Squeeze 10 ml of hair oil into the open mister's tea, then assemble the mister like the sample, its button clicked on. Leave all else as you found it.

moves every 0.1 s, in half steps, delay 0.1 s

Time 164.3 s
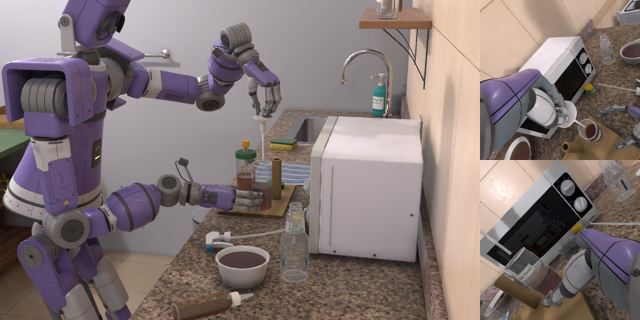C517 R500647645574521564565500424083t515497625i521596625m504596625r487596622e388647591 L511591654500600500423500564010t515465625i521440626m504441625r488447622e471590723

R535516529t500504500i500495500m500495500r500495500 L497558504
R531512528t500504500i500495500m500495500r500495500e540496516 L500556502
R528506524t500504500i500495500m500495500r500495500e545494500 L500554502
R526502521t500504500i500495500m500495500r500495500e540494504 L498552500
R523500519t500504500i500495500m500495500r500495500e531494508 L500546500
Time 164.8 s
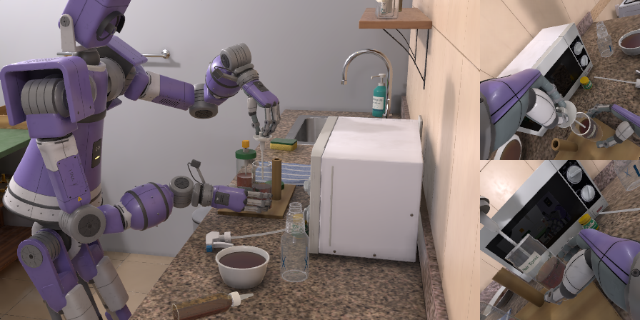C517 R508650652574521564565499424069t515504625i521587625m504588625r487588622e396647596 L510606655500600500423500564010t515465625i521440626m504441625r488447622e466597727

R517502516t500504500i500495500m500495500r500495500e526494505 L500544502
R511500508t500504500i500495500m500495500r500495500e516496499 L500540502
R504500503t500504500i500495500m500495500r500495500 L500538500
Rt500504500i500495500m500495500r500495500 L500532498
Rt500504500i500495500m500495500r500495500 L500526500
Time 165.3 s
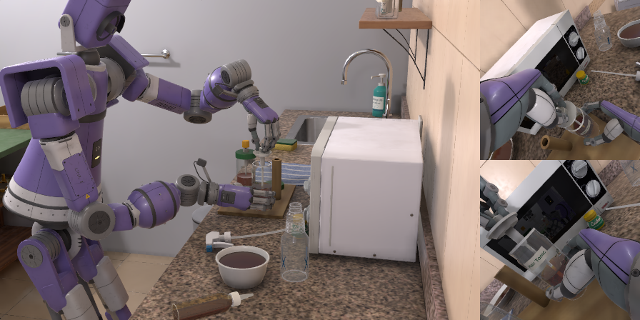C517 R511650655574521564565500424055t515510625i521580625m504580625r487580622e402645597 L510617655500600500423500564010t515465625i521440626m504441625r488447622e461603730

Rt500504500i500495500m500495500r500495500 L498516500
Rt500499500i500495500m500495500r501500500
Ri500495500m500499500r500501500
Rt500507500i500498500m500499500r500499500
Rt501515499i500495499m500497499
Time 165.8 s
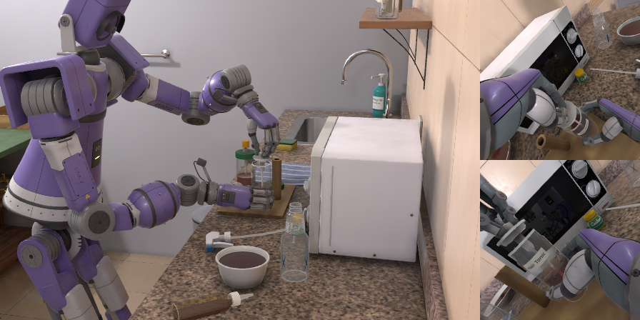C517 R511650655574521564565500424051t515509625i521574625m504576626r488578622e402645597 L510620655500600500423500564010t515465625i521440626m504441625r488447622e460604730

Rt501521497i500491498m500495498r500497500
Rt501520497i500490498m500494498
Rm500493498 L502500500
Rt501519497i500490498 L504502499
Rr500497499 L504504499
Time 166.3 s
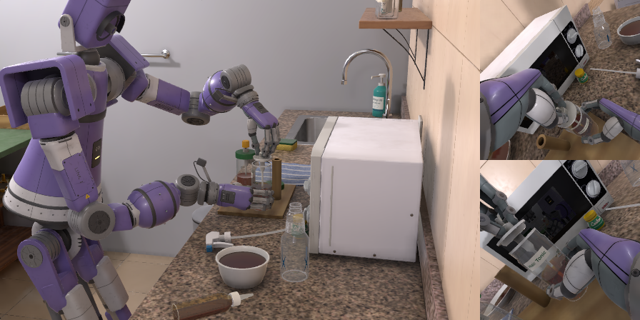C517 R511650655574521564565499424048t516512624i521574625m504575625r488577622e402645597 L510620655500600500423500564010t515465625i521440626m504441625r488447622e460604730

L502508500
L500510500
L500510500
L500510500
L500510500
